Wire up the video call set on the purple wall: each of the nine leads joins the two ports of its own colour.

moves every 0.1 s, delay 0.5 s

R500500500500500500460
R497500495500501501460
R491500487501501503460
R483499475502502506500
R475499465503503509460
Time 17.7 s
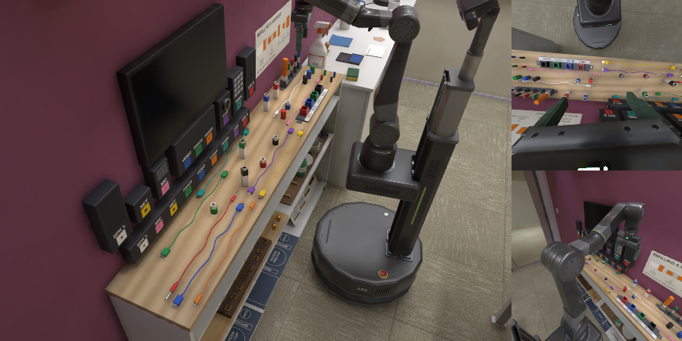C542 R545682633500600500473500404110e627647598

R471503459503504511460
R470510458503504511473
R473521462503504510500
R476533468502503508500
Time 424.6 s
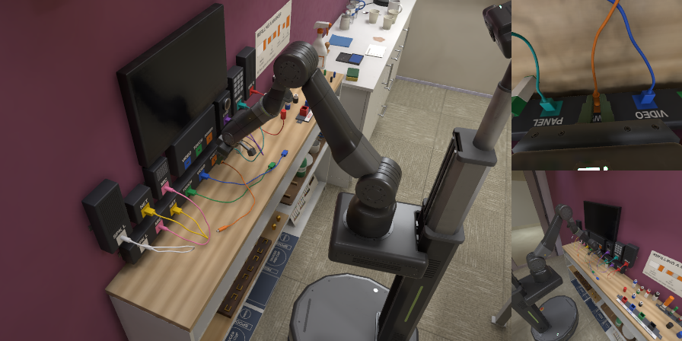C542 R464765556460590518458500409011e527638508

R499499501
hold
hold
R499499500
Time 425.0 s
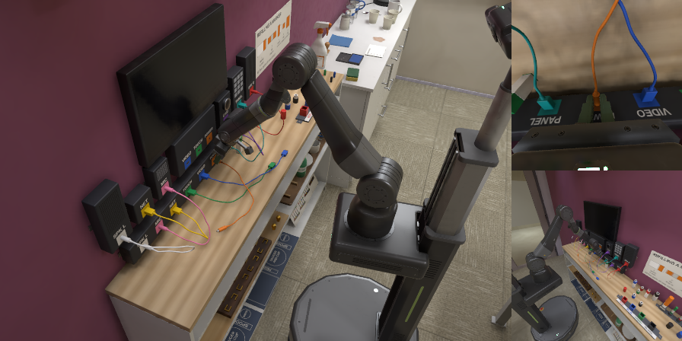C542 R463766557462591517458500409011e526639509

R500499500501500501510
hold
hold
hold
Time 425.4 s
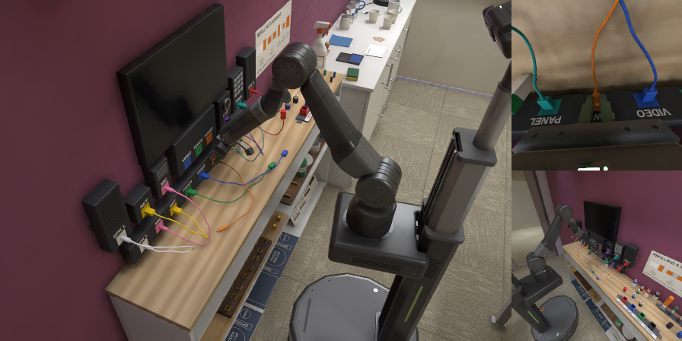C542 R463766557461590518458500409011e527638509

hold
hold
R502497499
R505490497
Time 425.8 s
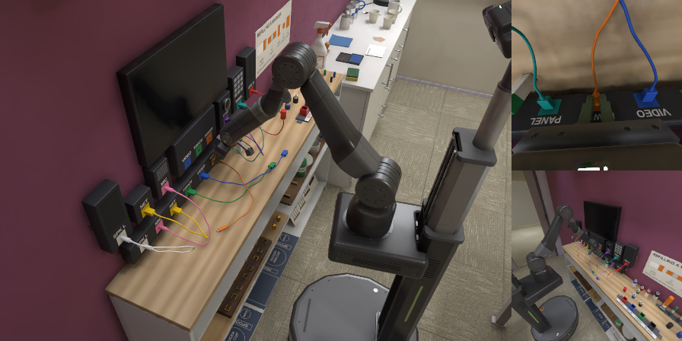C542 R463766557460590518458500409011e527638509

R509481494500499500500
R514475484500497500500
R516475473500494500504
R514489461500489500500
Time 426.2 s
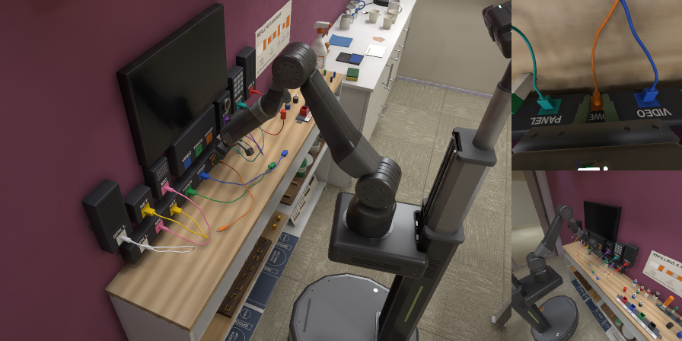C542 R462766557460590519458500409021e527638509

R510503454500484499500
R505507454500481499500
R502503457500481500500
R501501460500481500500
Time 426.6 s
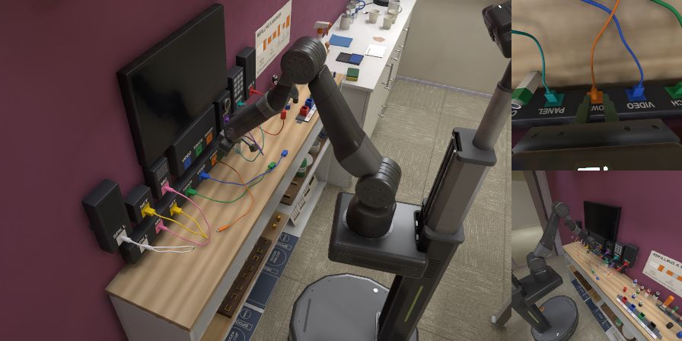C542 R467758552459590517461500408021e532633505

R501500461500481499500
R501499461500482499500
R501499461500482500500
R501500461500481500500
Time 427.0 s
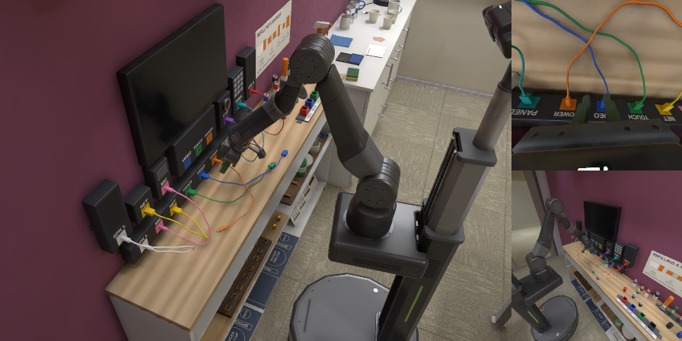C542 R470758534457590508484501401025e537628498

R502500462499481499500
R502500461499481499500
R502502460500482500500
R502509457500484500500
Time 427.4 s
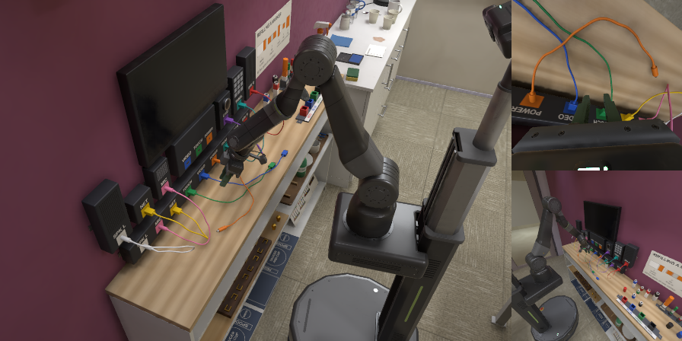C542 R470758517457590497511501401025e538626493

R503516456500487500500
R503517464500491500500
R503513476500495500500
R502506488
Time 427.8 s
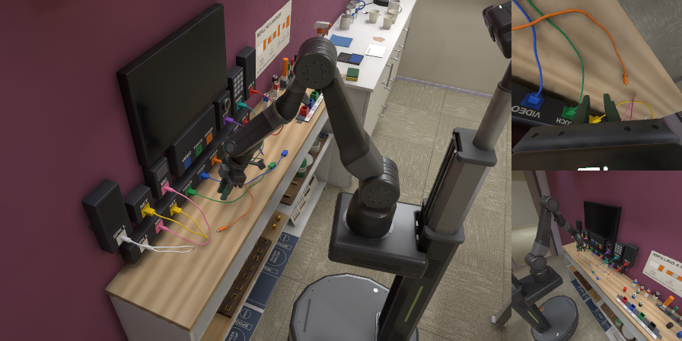C542 R470758500460590485538501408025e538626488

hold
hold
hold
R501507500499499500500
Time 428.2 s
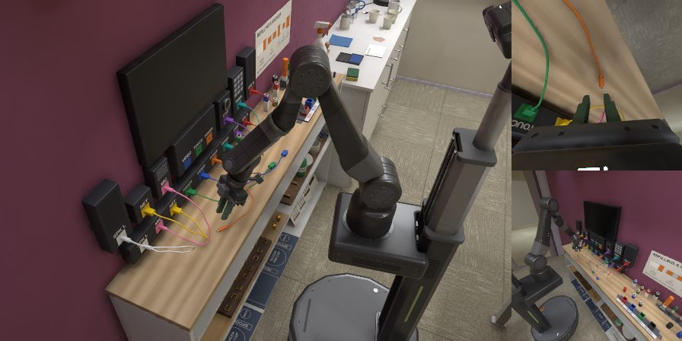C542 R471765484464591479553502415025e533628481

R501516500
R501520501499500499500
R501519501
R501517500
R501514499
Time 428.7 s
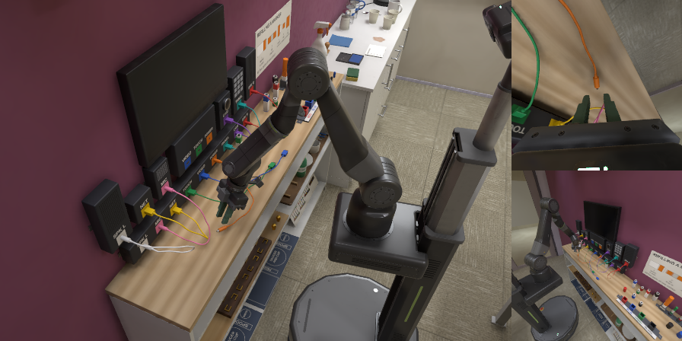C542 R471766482464591478554501416025e532629480

R502508500
hold
R501500500
hold
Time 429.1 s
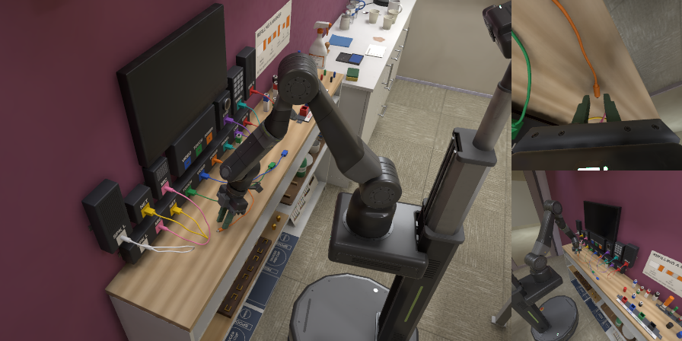C542 R471774482465591477554500416025e525634482

R501499500500500500475
R501499500
hold
hold
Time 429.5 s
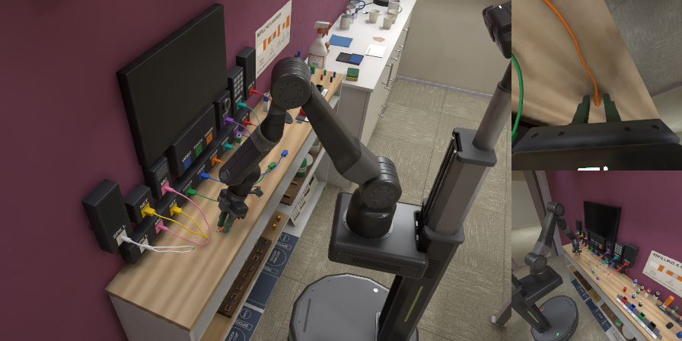C542 R471778482465591477554500416025e522636482

hold
hold
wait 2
R501494500
R501484500
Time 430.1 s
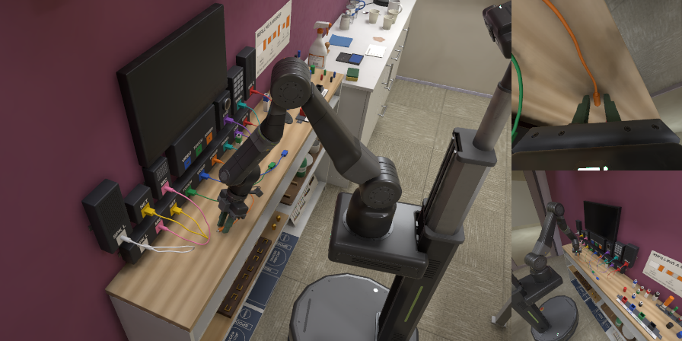C542 R471778482465591477554500416025e522636482

R501470500
R501457500500502500500
R501449501500505500500
R501446502500509500500
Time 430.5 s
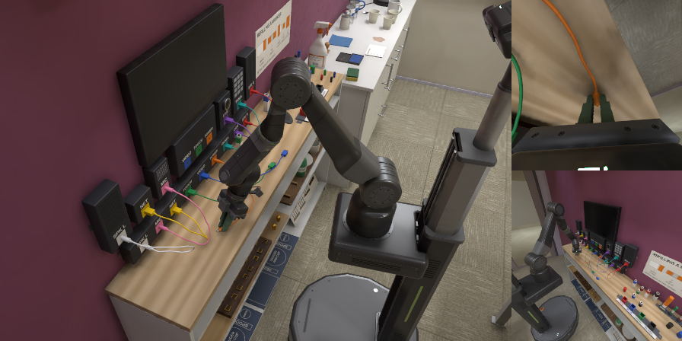C542 R471778482465591477554500416011e522636482

R501446506500513500500
R502446512500516500500
R504450522500516500500
R506455531500516500500
